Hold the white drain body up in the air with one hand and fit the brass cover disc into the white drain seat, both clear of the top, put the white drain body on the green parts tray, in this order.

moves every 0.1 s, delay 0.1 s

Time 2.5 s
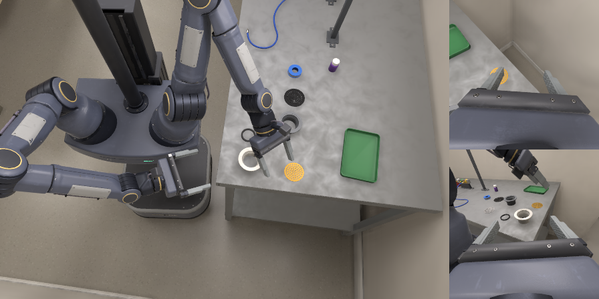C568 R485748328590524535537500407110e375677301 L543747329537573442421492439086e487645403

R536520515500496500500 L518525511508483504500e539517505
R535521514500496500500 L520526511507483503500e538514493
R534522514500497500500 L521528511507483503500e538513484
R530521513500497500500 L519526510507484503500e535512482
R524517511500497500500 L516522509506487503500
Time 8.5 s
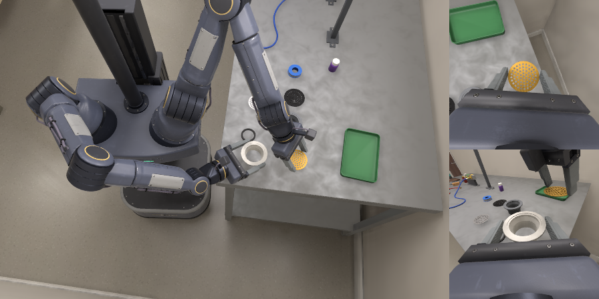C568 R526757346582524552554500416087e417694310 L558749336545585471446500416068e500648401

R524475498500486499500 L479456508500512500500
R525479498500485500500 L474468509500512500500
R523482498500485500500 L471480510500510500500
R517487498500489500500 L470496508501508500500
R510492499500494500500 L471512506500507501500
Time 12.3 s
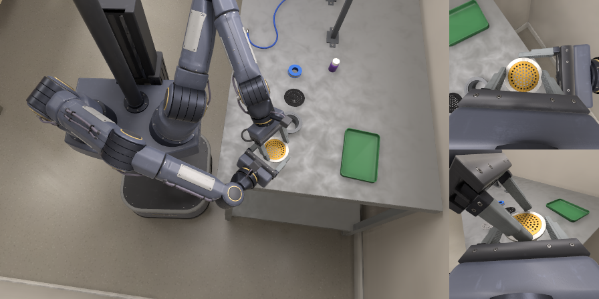C568 R540745344564525573576500434087e434700324 L540743341537585462428500430076e489666431

hold
hold
L499498501
L499497501500500500521
hold
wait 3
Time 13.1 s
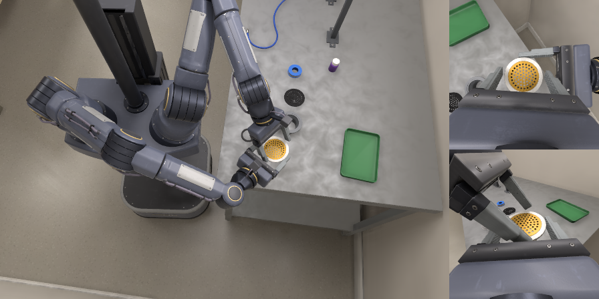C568 R540745345564524573576500434087e434700324 L540742341537585462428500431091e489666431

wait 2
L498504502
L497509503
L497510503e502500499
L498507501
L498504501
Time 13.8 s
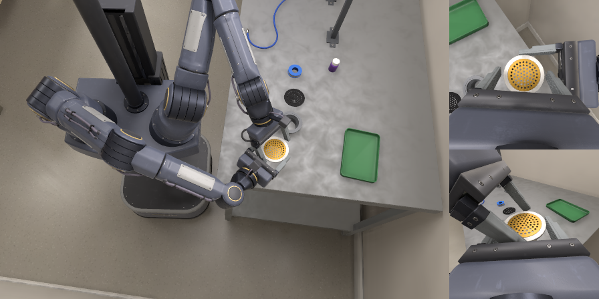C568 R540745345564524573576500434087e434700324 L539745342537585462428500431097e489666431

hold
L499500501
hold
L499499500500500500460
L499499500500500500460
L499499500500500500460
hold
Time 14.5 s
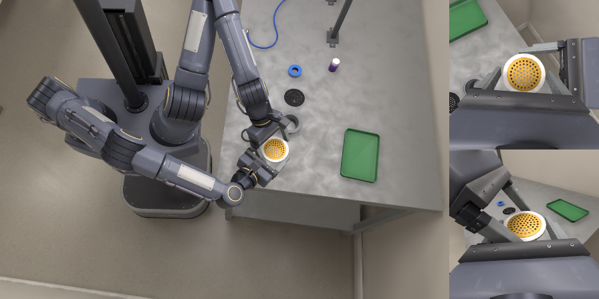C568 R540745345564524573576500434087e434700324 L539746342537585462428500430097e490665431

hold
L499499501500500500460
L499499501500500500490
L499499501500500500490
L499499501500500500490
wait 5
R498499500500500500515
hold
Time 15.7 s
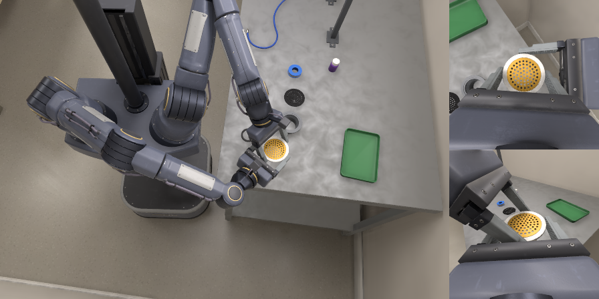C568 R540745345564524573576500434087e434700324 L539746342537585462428500431087e490665431

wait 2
L499499500
hold
R497499499 L501499503
R493497494 L506499508
R487494487 L513499513
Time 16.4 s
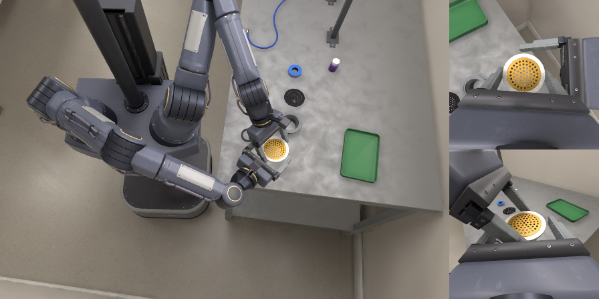C568 R540745344564524573576500434102e433700324 L539747342536585462428500431087e490666431

R480492480 L522499517500499500500
R475491475 L533501516500498500500
R474491474 L544502511500496499500
R477491476 L553503506500495499500e530503490
R482493481 L555504502500494499500e535505487
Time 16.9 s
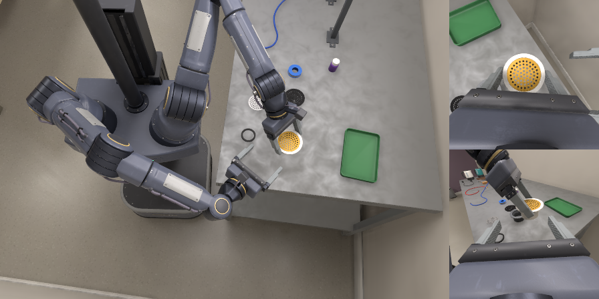C568 R531742335564524573575500434102e426695317 L551747349537585462429499429087e493670434

R488495488 L556504501500494500500
R494498496 L555503501500494499500
L556503501500494499500
L555503501500494499500
L556503501500494499500
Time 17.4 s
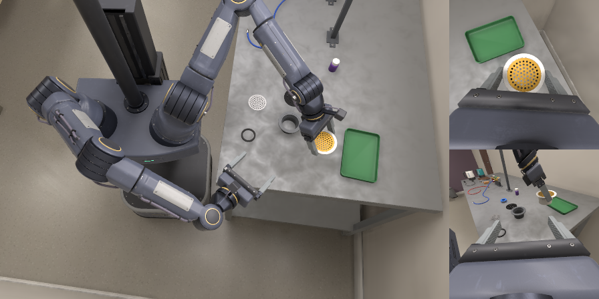C568 R525740328564524573575500434102e422693314 L579750351540585466436500423087e511675428

L555503501500494499500
L556504501500494499500
L554506501500494500500
L545513500500495500500
L533525500500496499500
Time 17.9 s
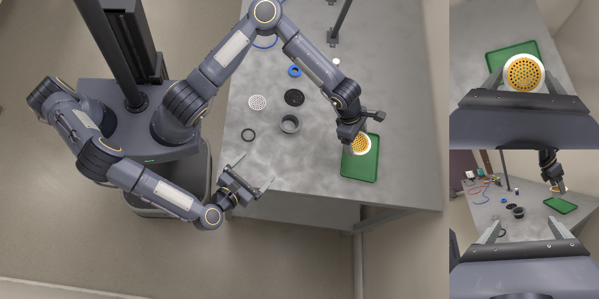C568 R525740328564524573575500434102e422693314 L611753352544585471445500416087e528686419

L518535500500497499500
L507538501
L501532500
L499521501
L498510500
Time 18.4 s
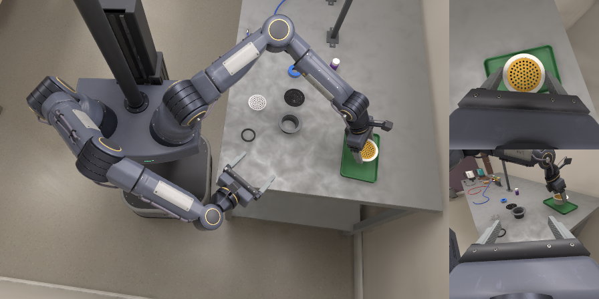C568 R525740328564524573576500434102e422693314 L621770352545585473449500414087e536698416

L498505500
L499502500
hold
hold
L499500501500500500523
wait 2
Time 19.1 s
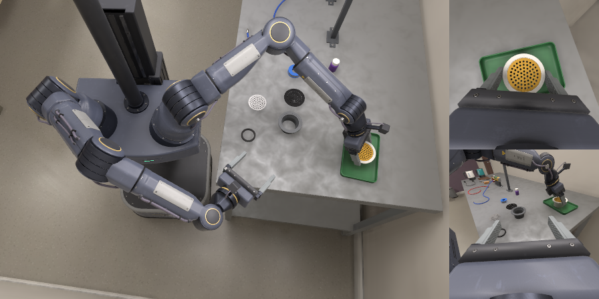C568 R525740328564524573576500435102e422693314 L621773352545585473449500414087e536699416

hold
hold
hold
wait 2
L496494502
L492486505
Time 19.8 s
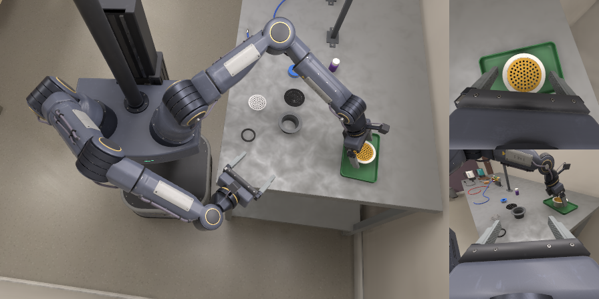C568 R525740328564524573576500435102e422693314 L621774352545585473449500414110e537700416

L487476508
L483468511e483475510
L480464512
L480463512
L482467511
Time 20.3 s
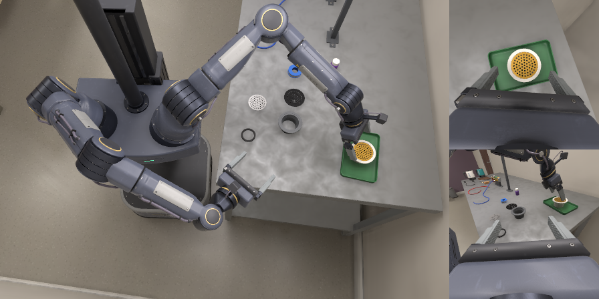C568 R525740328563524573576500435102e422693314 L614761356545585473449500414110e529689420

L486474509
L490483506
hold
L498498501
hold
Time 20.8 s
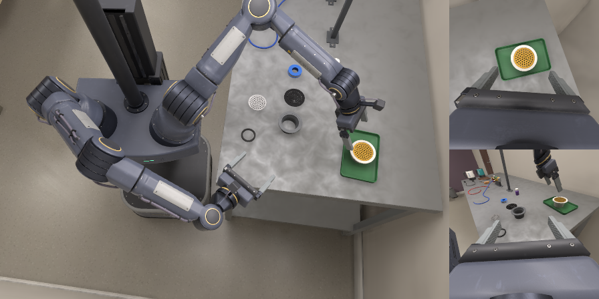C568 R525740328563524573576500435102e422693314 L608750359545585473449500414110e522682423

hold
hold
hold
hold
hold
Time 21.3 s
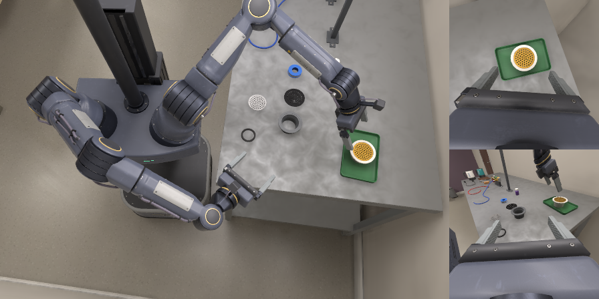C568 R525740328564524573576500435102e422693314 L608750359545585473449500414110e522683423

hold
hold
hold
hold
hold
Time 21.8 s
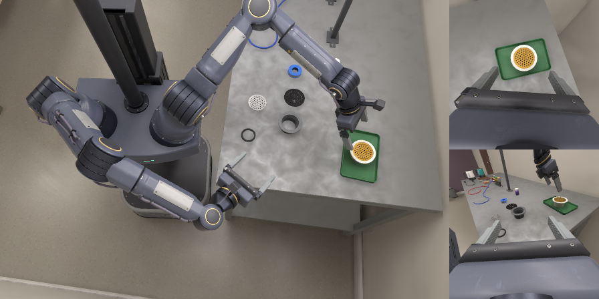C568 R525740328564524573576500435102e422693314 L608750359545585473449500414110e522683423

done
